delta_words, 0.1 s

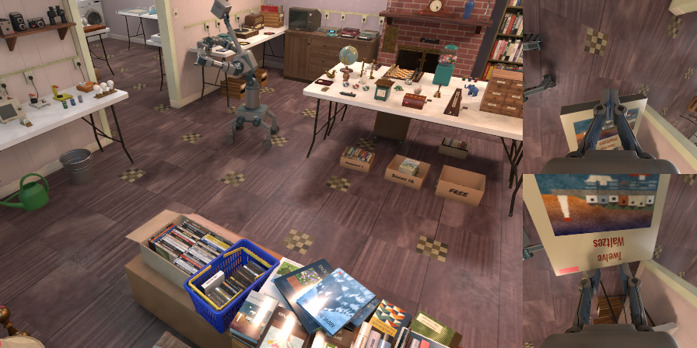R -599 1109 3882, -27 96 8, -92 -28 27, 32. L -643 1112 3730, -34 94 8, -90 -34 26, 0. Base. Camera 1637, 0 56 83, 100 0 0

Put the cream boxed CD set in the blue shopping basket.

R left 1 up 1 near 8 tipnear 1 ccw 1 L right 1 up 1 away 2 tipaway 1 B508546518
